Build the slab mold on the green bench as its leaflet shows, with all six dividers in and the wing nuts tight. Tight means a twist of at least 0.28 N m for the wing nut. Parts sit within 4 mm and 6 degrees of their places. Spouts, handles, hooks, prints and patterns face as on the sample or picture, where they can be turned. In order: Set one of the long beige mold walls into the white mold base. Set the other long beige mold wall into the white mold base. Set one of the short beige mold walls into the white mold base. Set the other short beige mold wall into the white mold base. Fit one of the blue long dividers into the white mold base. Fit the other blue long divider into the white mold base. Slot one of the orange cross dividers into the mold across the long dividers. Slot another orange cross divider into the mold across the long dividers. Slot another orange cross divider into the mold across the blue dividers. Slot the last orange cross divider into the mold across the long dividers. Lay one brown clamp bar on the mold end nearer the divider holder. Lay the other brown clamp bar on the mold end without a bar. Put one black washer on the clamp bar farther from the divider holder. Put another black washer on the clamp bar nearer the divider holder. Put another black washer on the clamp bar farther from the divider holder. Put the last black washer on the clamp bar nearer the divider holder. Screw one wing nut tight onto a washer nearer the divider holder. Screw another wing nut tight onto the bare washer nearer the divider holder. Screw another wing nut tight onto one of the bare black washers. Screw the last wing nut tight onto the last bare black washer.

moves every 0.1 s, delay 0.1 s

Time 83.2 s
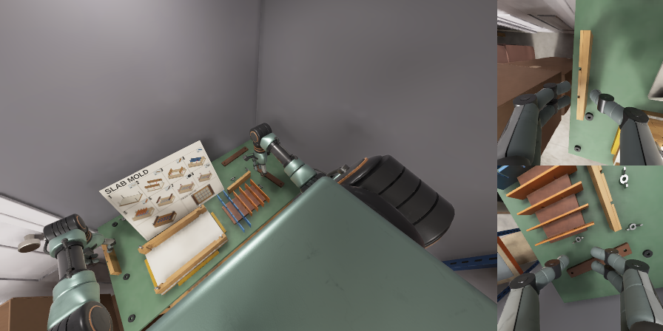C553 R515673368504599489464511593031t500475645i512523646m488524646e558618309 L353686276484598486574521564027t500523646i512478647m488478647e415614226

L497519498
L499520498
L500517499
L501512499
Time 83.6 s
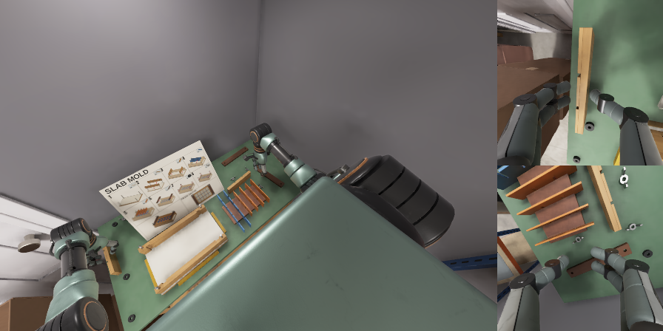C553 R515673368504599489464511593031t500475645i512523646m488524646e558618309 L351694275484598487574520564027t500523646i512478647m488478647e413612228

L501505499
hold
hold
hold
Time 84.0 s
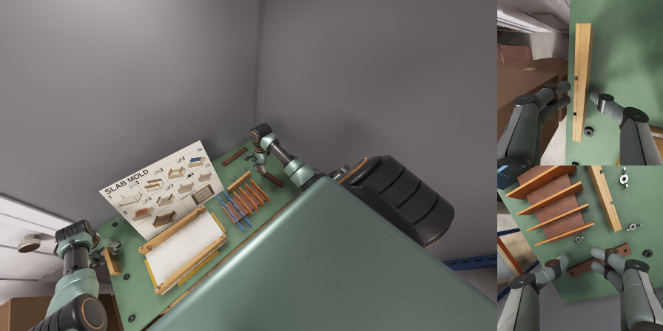C553 R515673368504599489464511593031t500475645i512523646m488524646e558618309 L351697275484598487574520564027t500523646i512478647m488478647e413611229

Lt500495500i500504500m500504500
Lt500489500i500511500m500511500
Lt500494498i500504499m500504499
Lt500497500i500502500m500502500
Lt500498499i500501499m500501499
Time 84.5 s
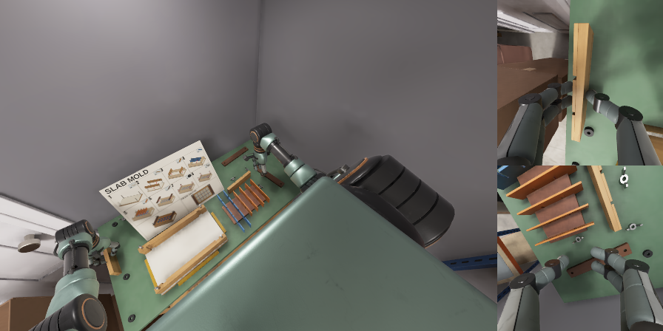C553 R515673368504599489464511593031t500475645i512523646m488524646e558618309 L351697275484598487574520564014t500516646i512485647m488485647e413611229

Lt500490497i500509498m500509498
Lt500482492i500515495m500515495
Lt500479489i500517493m500517493
Lt500479490
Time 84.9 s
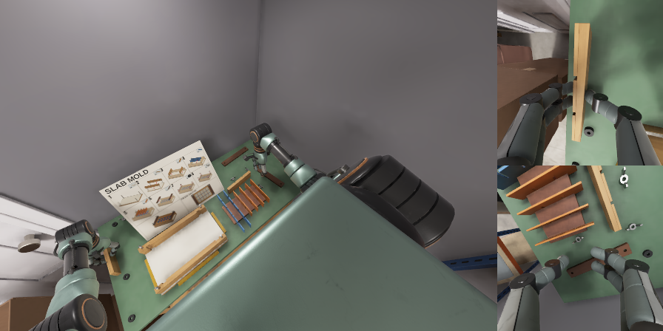C553 R515673368504599489464511593031t500475645i512523646m488524646e558618309 L351697275484598487574520564010t500514645i512486646m488486646e413611229

hold
hold
L501486499
L501472499
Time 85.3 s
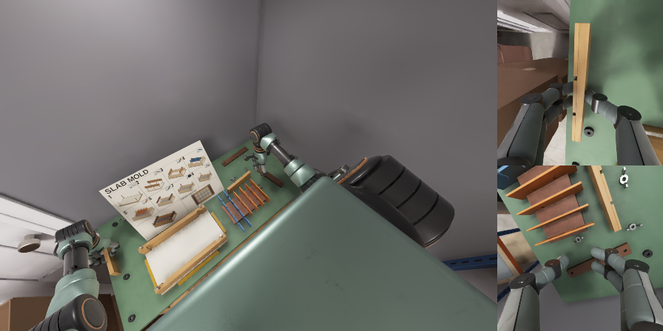C553 R515673368504599489464511593031t500475645i512523646m488524646e558618309 L351697275484598487574520564009t500513644i512487646m488487646e413611229

L500458499
L501450498
L501445498500502500500
L504447498500505500500
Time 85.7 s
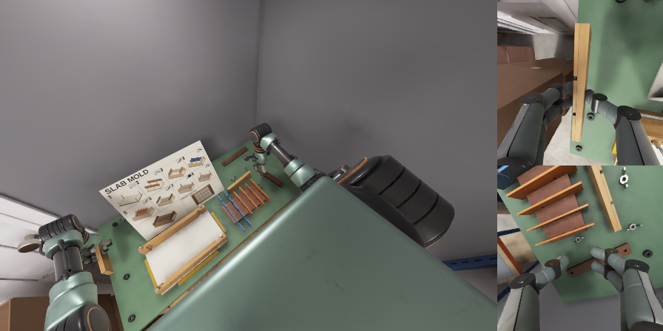C553 R515673368504599489464511593031t500475645i512523646m488524646e558618309 L352682275484598487574520564009t500513645i512487646m488487646e415615225

L511455497500515499500
L519468495499526499500
L523480494499532499500
L524489494500533500500
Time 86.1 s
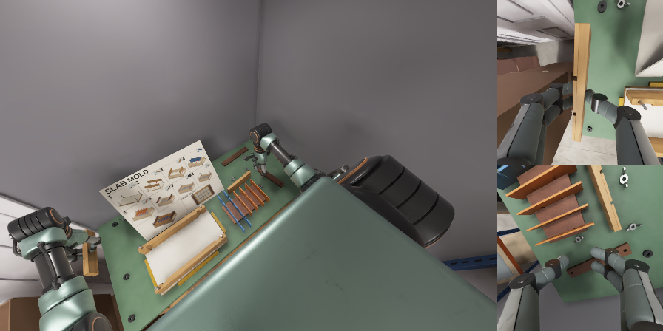C553 R515673368504599489464512593031t500475645i512523646m488524646e558618309 L356664274482598491586520548009t500513645i512487646m488487646e418618220

L523496494500533499500
L523499494500534499500
L523500495500534499500
L523500495500534499500
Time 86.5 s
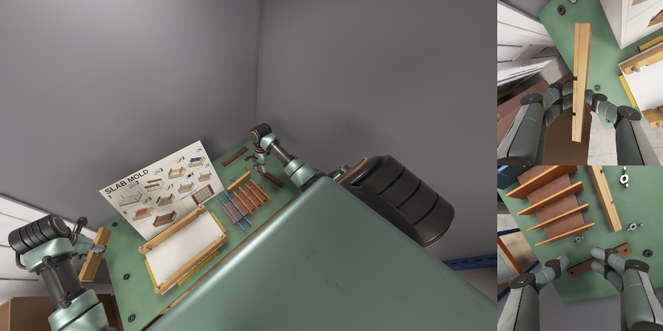C553 R515673368504599489464511593031t500475645i512523646m488524646e558618309 L365661273480598499598520503009t500513645i512487646m488487646e425623213

L523499494500534500500
L523499494500534500500
L523499494500533499500
L522499495500533499500
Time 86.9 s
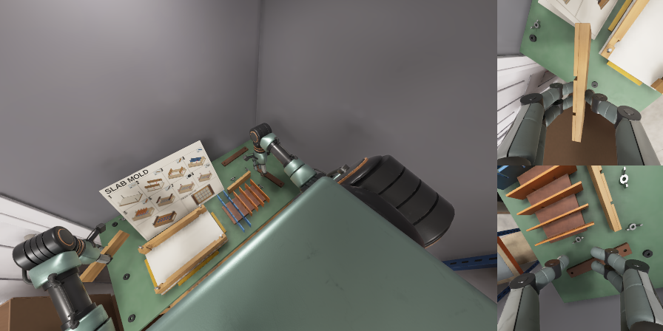C553 R515673368504599489464511593031t500475645i512523646m488524646e558618309 L374661271483598509588519457009t500513645i512487646m488487646e432627206

L522499495500533499500
L523500494499534500500
L522499494499534500500
L523499495499534499500
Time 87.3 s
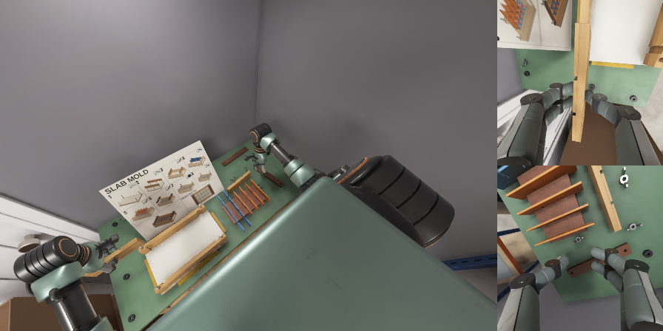C553 R515673368504599489464511593031t500475645i512523646m488524646e558618309 L384661269489598515559518421009t500513645i512487646m488487646e437628201

L523499494500534499500
L523500495500534500500
L522500494500533500500
L523499495499534500500
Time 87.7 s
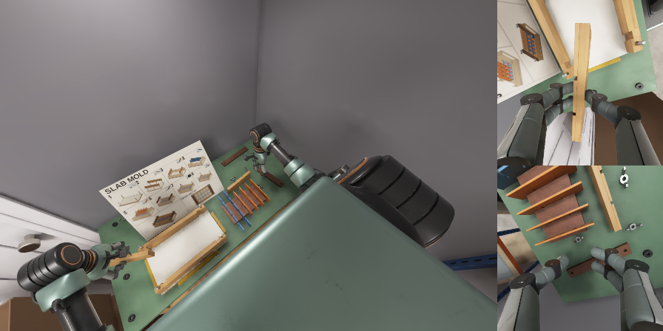C553 R515673368504599489464511593031t500475645i512523646m488524646e558618309 L393661268497598518516518403009t500513645i512487646m488487646e441629198

L522499495499534500500
L522499496499534500500
L521500496500534499500
L518502497499533499500
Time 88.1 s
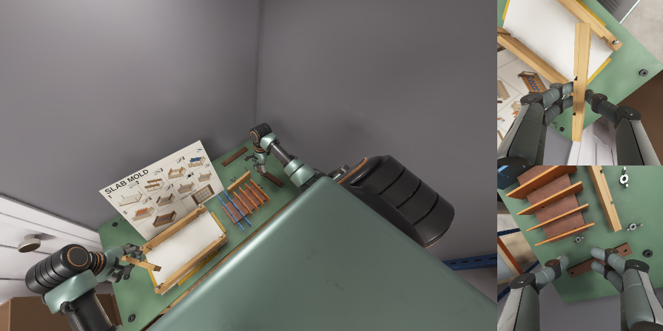C553 R515673368504599489464511593031t500475645i512523646m488524646e558618309 L402661266505599516468517407009t500513645i512487646m488487646e446630198

L509508501499533500500
L501515505500531500500
L497524505500520500500
L497531502500510500500
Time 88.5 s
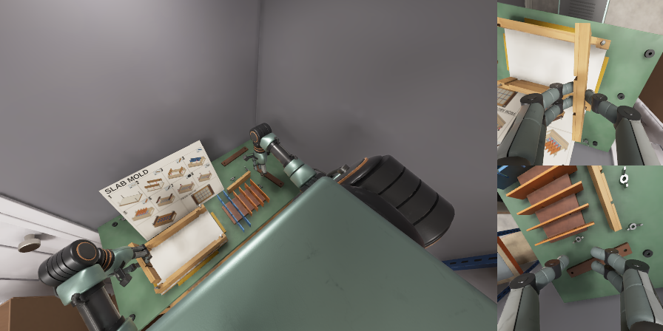C553 R514673368504599489464511593031t500475645i512523646m488524646e557618309 L407664267512599511431516430009t500513645i512487646m488487646e448630202

L499530499
L500523498
L501513499
hold
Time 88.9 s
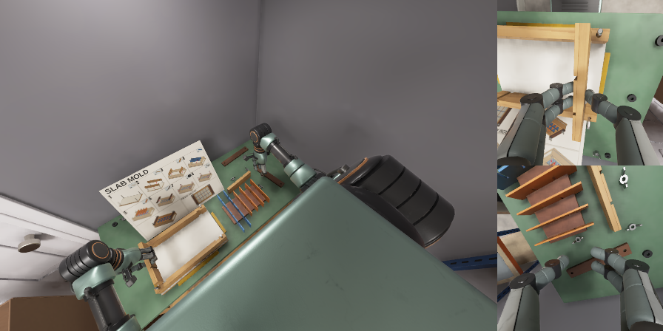C553 R515673368504599489464511593031t500475645i512523646m488524646e558618309 L407676267513599509425516436009t500513645i512487646m488487646e449630201

hold
hold
hold
L500500500500500501500
L500501501
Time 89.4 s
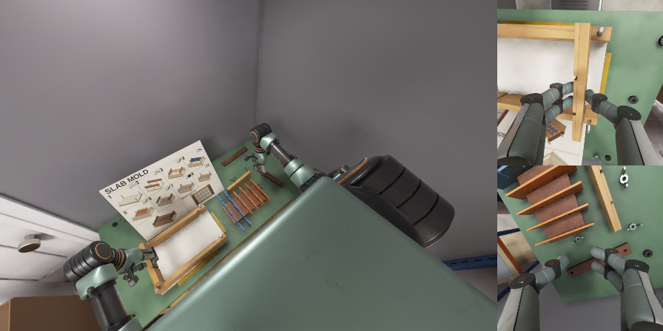C553 R515673368504599489464511593031t500475645i512523646m488524646e558618309 L406678267513599509425516436009t500513645i512487646m488487646e449630201

L500503502500500501500
L499504501
L499504500
L499504499
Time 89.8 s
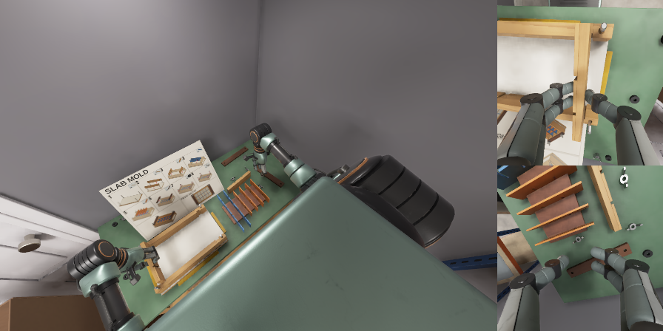C553 R515673368504599489464511593031t500475645i512523646m488524646e558618309 L406679268512599509424515436009t500513645i512487646m488487646e450630202

hold
L500499499
L500499499
hold
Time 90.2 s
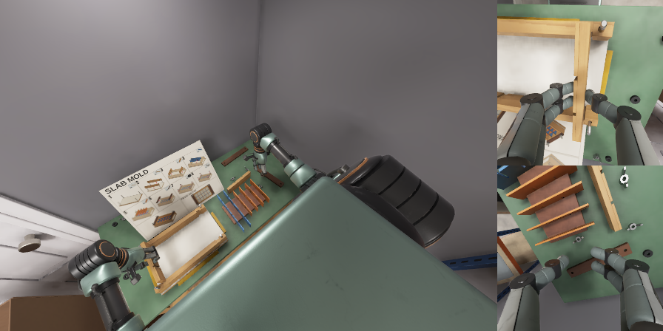C553 R514673368504599489464511593031t500475645i512523646m488524646e558618309 L406680269512599509424515436009t500513645i512487646m488487646e449630202

hold
hold
hold
L501499498
L501498498
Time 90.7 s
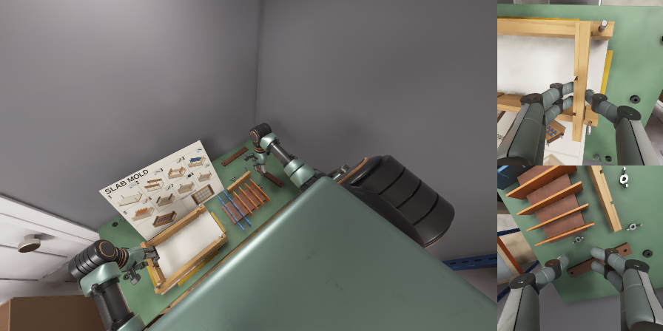C553 R515673368504599489464511593031t500475645i512523646m488524646e558618309 L406680269512599509424515436009t500513645i512487646m488487646e449630202

L501496498
L500495498
L500495498
hold
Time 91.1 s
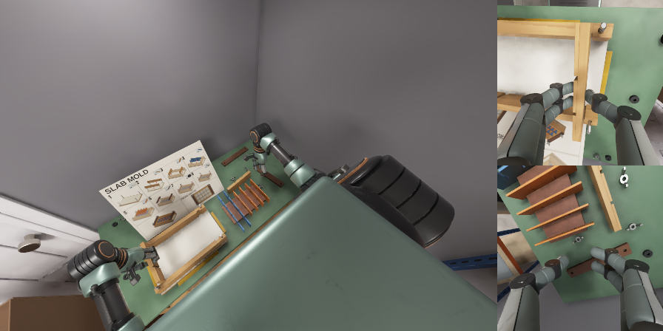C553 R515673368504599489464511593031t500475645i512523646m488524646e558618309 L406679268512599509424515436009t500513645i512487646m488487646e450630201

hold
hold
L500500499500500501500
L500501499
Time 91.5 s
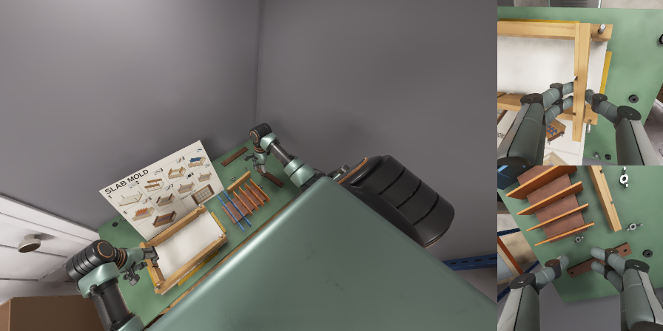C553 R515673368504599489464511593031t500475645i512523646m488524646e558618309 L406678268512599509424515436009t500513645i512487646m488487646e450630201

L501502499499500501500
L501503499
L501503499
L500504499
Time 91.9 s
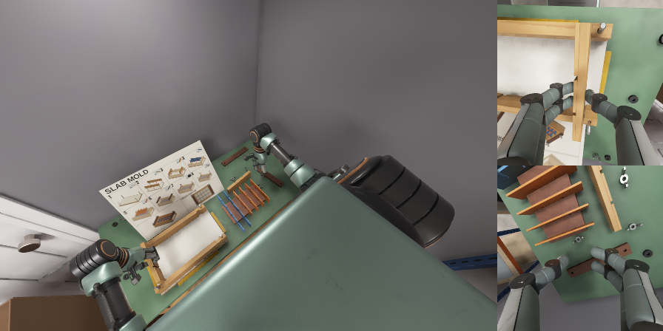C553 R515673368504599489464511593031t500475645i512523646m488524646e558618309 L406679268510599508424513436009t500513645i512487646m488487646e450630202

L500503499
hold
hold
L500506499
L500512499
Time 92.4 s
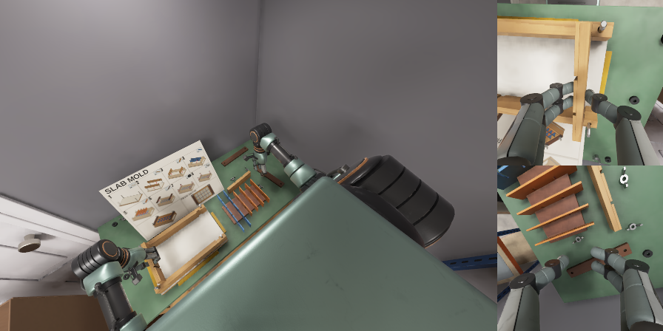C553 R515673368504599489464511593031t500475645i512523646m488524646e558618309 L406681268511599508424513436009t500513645i512487646m488487646e451630202

L500517498
L500517498
L500516499
L500514499
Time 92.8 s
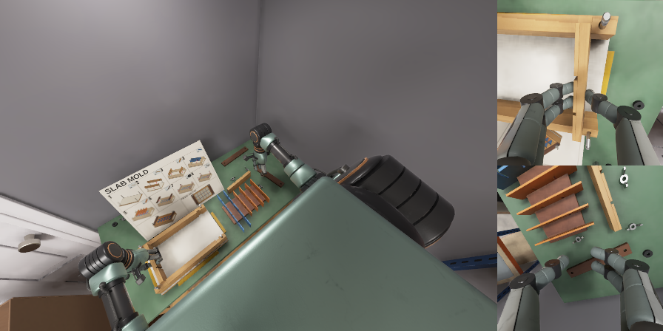C553 R515673368504599489464511593031t500475645i512523646m488524646e558618309 L406687268511599508424513436009t500513645i512487646m488487646e450630202

L500511499
L501507498
L500503499
hold
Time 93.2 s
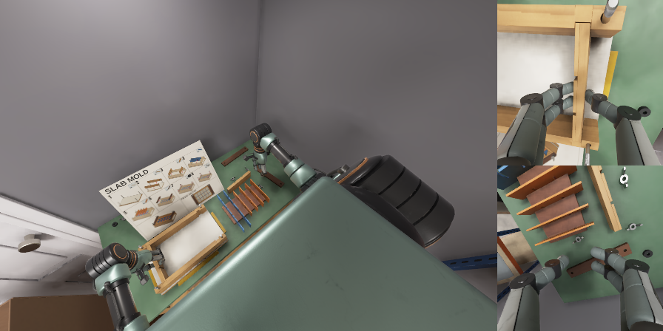C553 R515673368504599489464511593031t500475645i512523646m488524646e558618309 L406692268511599508424513436009t500513645i512487646m488487646e450630201

L500500499
hold
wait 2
R489503499500496500500t500502500i500499500m500499500 L500499499t500489495i500508497m500508497
R477507499500490500500t500509498i500494499m500494499 Lt500501500i500501500m500501500
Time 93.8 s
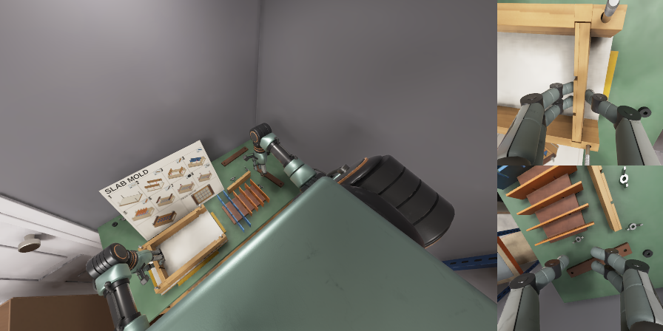C553 R515673368504599489464511593031t500475645i512523646m488524646e558618309 L406692268510599508424513436009t500513645i512487646m488487646e450630202

R463512499500484499500t500503499i500498500m500498500 L500498499t500501500i500499500m500499500
R453516499499481499500t500510497i500492498m500493498 L499496499t500502500i500497500m500497500
R449517499499479499500t500496501i500502501m500501501 L500488498t500503500i500496500m500496500
R454516500500480499500 L500478499t500506500i500493500m500493500
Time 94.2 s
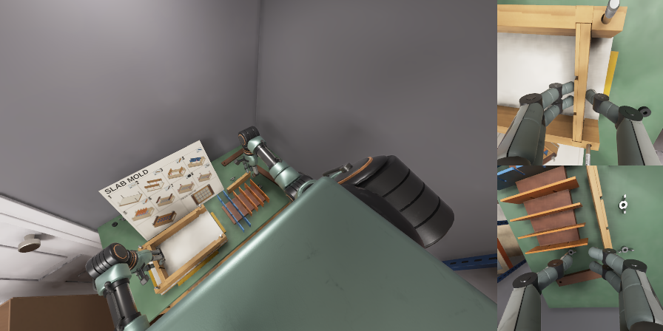C553 R501679368506599489447513584022t500481644i512520646m488520646e541620308 L406692268510599508424513436014t500516645i512485646m488485646e450630202

R468515499500486499500t500494502 L501467499t500506500
R483513499500492500500 L501462499
R495508499 L501466499
L501475499
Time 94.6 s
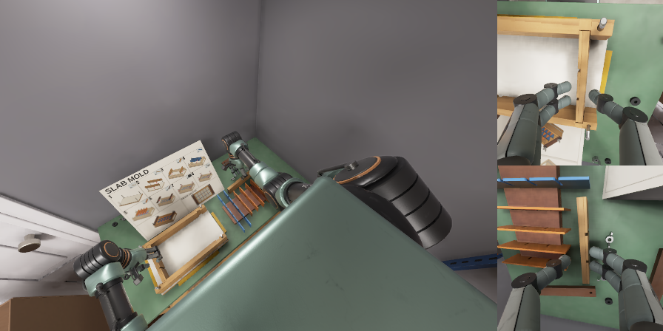C553 R488685368510599490431515571027t500477645i512522647m488521647e527617309 L407680268510599508424513436026t500522645i512479646m488479646e451630202

L501488499
hold
hold
Lt500501500
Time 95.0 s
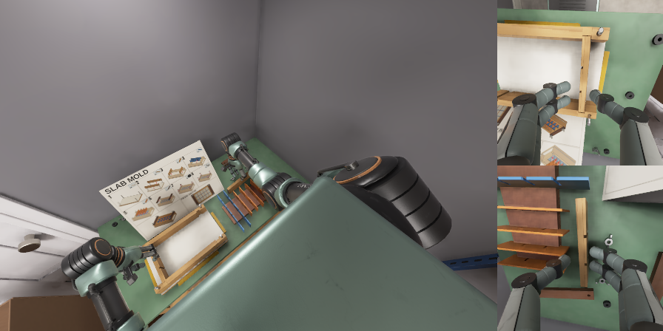C553 R487686368510599490430514570028t500477645i512522647m488521647e526617309 L406674268510599508424513436027t500522645i512478646m488478646e450630203

hold
hold
R502499500
hold
hold
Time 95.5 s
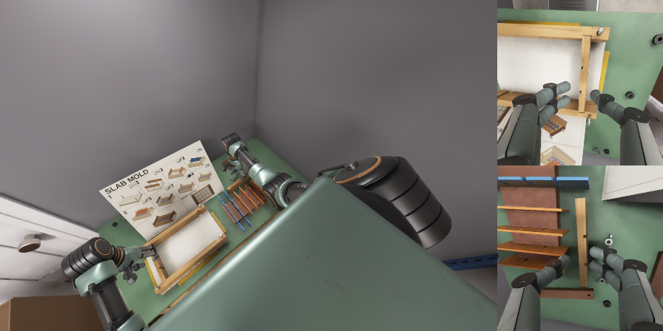C553 R487686369510599490430514570028t500477645i512522647m488521647e526617309 L406674268510599508424513436028t500523645i512478646m488478646e450630203

hold
R499506498
R499514498
R499519498
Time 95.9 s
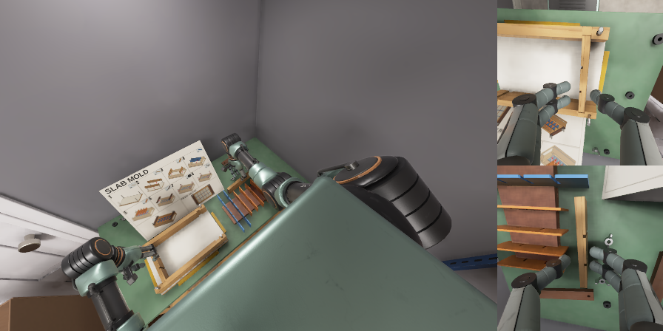C553 R487688369510599490430514570028t500477645i512522647m488521647e526617309 L406674268510599508424513436028t500523645i512478646m488478646e450630203

R500519499
R501516499
R501512499
R500505499501500500500
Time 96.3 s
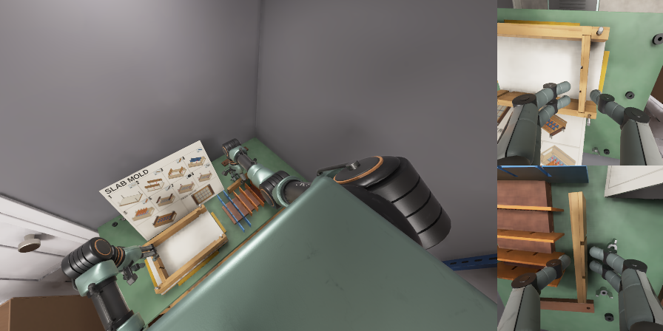C553 R487696368510599490430514570028t500477645i512522647m488521647e524616310 L406674268510599508424513436028t500523645i512478646m488478646e451630203

hold
hold
hold
Rt500508500i500491500m500491500
Rt500502499i500498499m500498499
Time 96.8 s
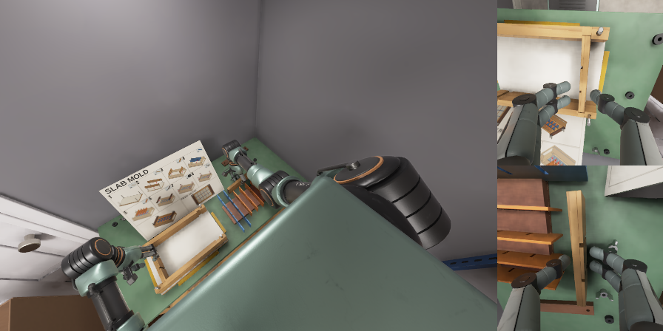C553 R487697368510599490430514570028t500477645i512522647m488521647e524616310 L406674268510599508424513436028t500523645i512478646m488478646e451630203

Rt500510497i500492498m500492498
Rt500505500i500494500m500495500
Rt500503501i500496501m500496501
Rt500497501i500501500m500501500
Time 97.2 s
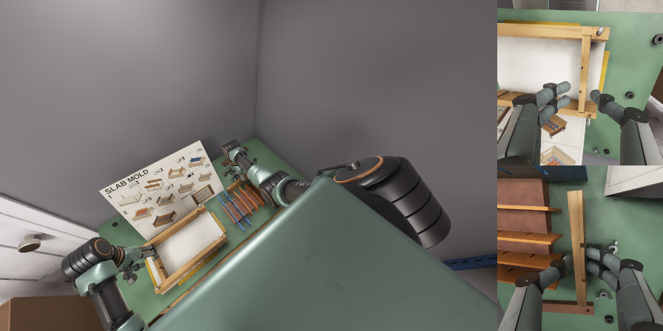C553 R487697368510599490430514570013t500485644i512515646m488515646e524616310 L406674268511599508424513436028t500523645i512478646m488478646e451630203

Rt500507497i500496498m500495498
Rt500516492i500490495m500490495
Rt500520490i500485493m500485493
Ri500485493
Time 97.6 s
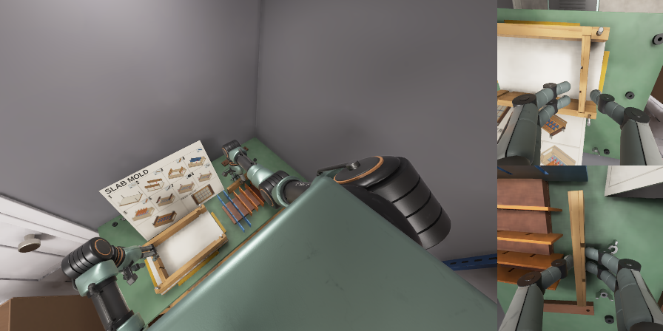C553 R487697368510599490430514570011t500486644i512514646m488514646e524616310 L406674268511599508424513436028t500523645i512478646m488478646e451630203

Rt500517492i500483493m500484493
hold
hold
R501489499 L496492492
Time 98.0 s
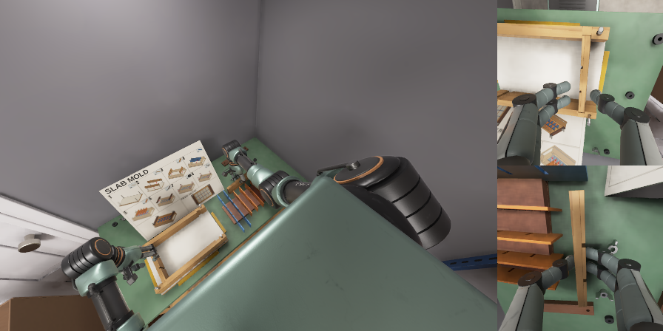C553 R487697368510599490430514570009t500487643i512513645m488513646e524616310 L406674268510599508424513436028t500523645i512478646m488478646e451630203

R500478500500498500500 L490484483
R499466500500494500500 L483476472
R499457500501488501500 L479470465
R502453501501481501500 L478465461
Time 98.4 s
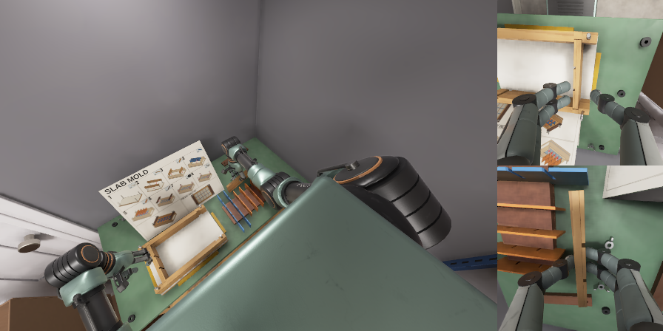C553 R486689369510599491428514568009t500487644i512513646m488513646e525617309 L403669262510599508424513436028t500523645i512478646m488478646e445630196

R507458501501475502500 L481464462
R520470500501472502500 L485461463
R532485498501473502500 L491461467
R539494497501476502500 L497461471
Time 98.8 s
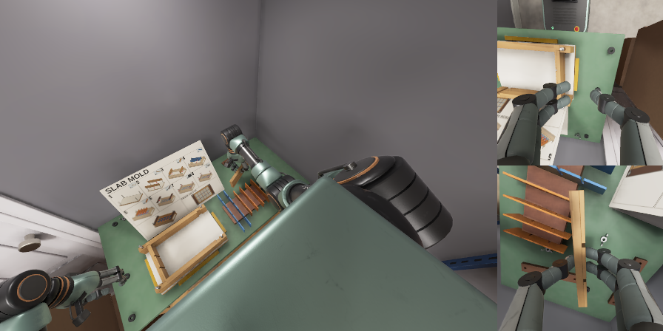C553 R490673370509600496410510542009t500487643i512513646m488513646e531619308 L395654248510599508424513436028t500523645i512478646m488478646e425623177

R537497497500479502500 L502463476
R531502497500484501500 L504467480
R520508498500490501500 L504474485
R510510499500495500500 L503484490
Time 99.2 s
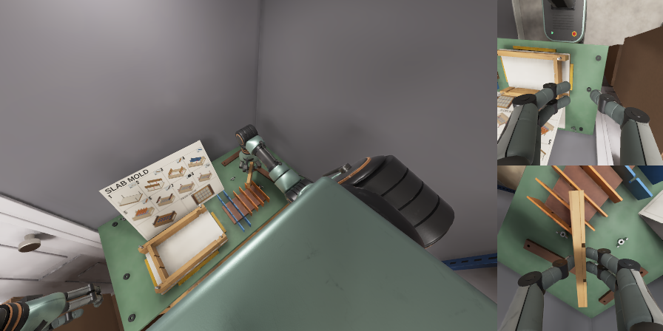C553 R504672369507600500401507513009t500487644i512513646m488513646e547622306 L394639237510599508424513436028t500523645i512478646m488478646e404604158

hold
R501501499
hold
hold
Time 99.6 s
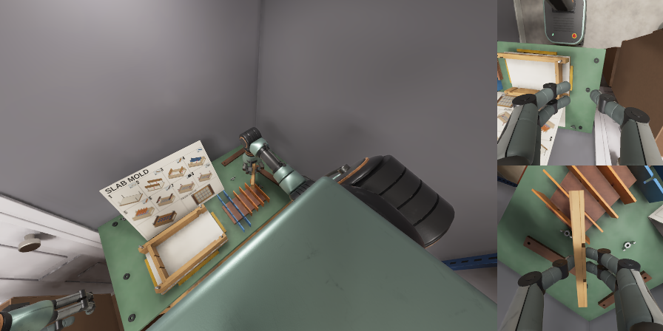C553 R506675369508600500401508508009t500487644i512513646m488513646e549622305 L395635235510599508424513436028t500523645i512478646m488478646e399594153

hold
hold
L501499498
Rt500516493m500484493
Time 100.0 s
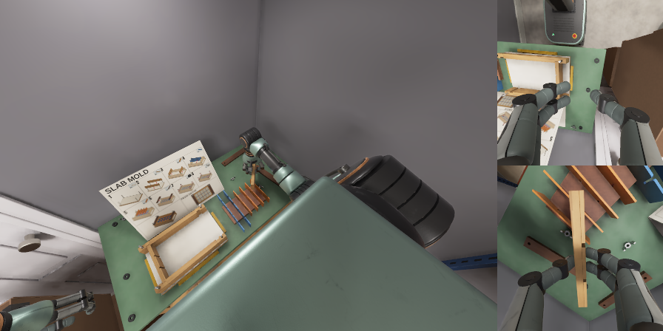C553 R506675369508600500401508508009t500487644i512513646m488513646e549622305 L395635235511599508424513436028t500523645i512478646m488478646e399594153

L502499499
hold
hold
hold
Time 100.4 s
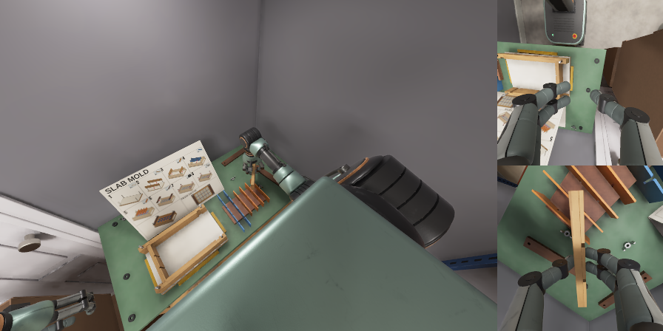C553 R506675369508600500401508508009t500486644i512513646m488513645e549622305 L395635235511599508424513436028t500523645i512478646m488478646e399594153

B498506501
B496516502
B493529504
B490541506
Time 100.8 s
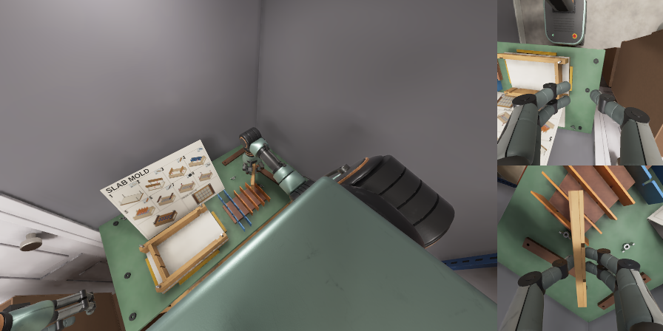C553 R506675368507600500401507508009t500486644i512513646m488513645e548622303 L395635234510599508424513436028t500523645i512478646m488478646e397594151

B486552507
B484558508
B483563509
B483566510
